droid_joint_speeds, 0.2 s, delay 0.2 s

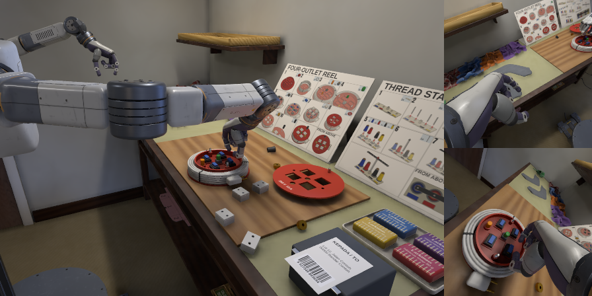R joints 91 51 -98 65 132 -73 -78, 610 -309 865, 0 3 -100, 11 99 3, 13, tips 17 27 107, 17 67 107, 6 43 72, -10 40 65, -22 39 59. L joints 69 96 -49 116 114 -68 16, 422 360 1030, -10 -36 -93, -97 23 2, 27, tips 15 -14 124, 21 -77 125, 6 -34 76, -9 -32 67, -20 -34 61. Torso joints 588. Base. Camera 162 -966 1225, 49 78 -39, 85 -53 0

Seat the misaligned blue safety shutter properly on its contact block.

[-0.10, 0.00, 0.02, -0.01, -0.01, 0.06, -0.06, 0.84, 0.000, 0.000, 0.000, 0.000, 0.000, 0.000, 0.000, 0.000, 0.000, 0.000, 0.000, 0.000, 0.000, 0.000, 0.000, 0.00, 0.00, 0.00, 0.00, 0.00, 0.00, 0.00, 0.72, 0.000, 0.000, 0.000, 0.000, 0.000, 0.000, 0.000, 0.000, 0.000, 0.000, 0.000, 0.000, 0.000, 0.000, 0.000, 0.000, 0.000, 0.000, 0.00]
